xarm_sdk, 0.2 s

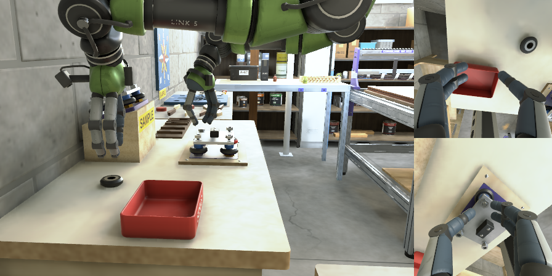R 580 -87 91, -1 0 -100, -48 -88 1, 26, tips 0 -22 145, 12 21 147, -12 21 147. L 558 367 131, 0 0 -100, 37 -93 0, 54, tips 0 36 145, 12 -35 146, -12 -35 146. Base. Camera 176 871 291, 36 -90 -24, -93 -37 0
right.set_servo_cartesian([579.7, -87.2, 91.5, 179.5, 0.4, -28.8])
right.set_gripper_position(177)
right.move_thumb(0.0, -22.0, 145.2)
right.move_index(11.5, 21.4, 146.7)
right.move_middle(-11.5, 21.3, 146.9)
left.set_servo_cartesian([558.1, 367.3, 131.4, -180.0, 0.2, 21.9])
left.set_gripper_position(361)
left.move_thumb(0.0, 35.9, 145.4)
left.move_index(11.5, -34.7, 146.5)
left.move_middle(-11.5, -34.7, 146.5)
base.move(0.0, 0.0, 0.0)

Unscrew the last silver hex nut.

right.set_servo_cartesian([581.5, -91.1, 77.2, 179.8, 0.2, -42.2])
right.move_thumb(0.0, -21.9, 145.1)
right.move_index(11.5, 21.6, 146.8)
right.move_middle(-11.5, 21.2, 147.0)
left.set_servo_cartesian([558.5, 367.4, 131.3, -180.0, 0.1, 21.9])
left.set_gripper_position(364)
left.move_thumb(0.0, 36.2, 145.4)
left.move_index(11.5, -34.4, 146.6)
left.move_middle(-11.5, -34.4, 146.6)
base.move(-0.1, 0.0, 0.0)
